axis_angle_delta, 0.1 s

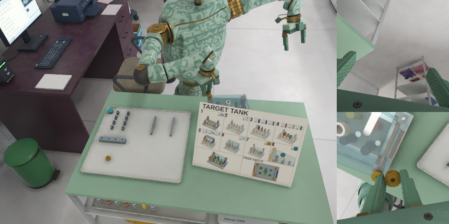R 411 -170 162, -1 0 -100, 11 -99 0, 24. L 428 378 231, 38 0 -92, 0 100 0, 110. Base. Camera 1189 -738 1056, -62 28 -73, 49 87 -8

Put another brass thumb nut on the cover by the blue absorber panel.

right position: 0.8 2.4 0.1; rotation: 0.00 0.00 1.00 9.0; gripper: 0.0
base: 0.0 0.0 0.0
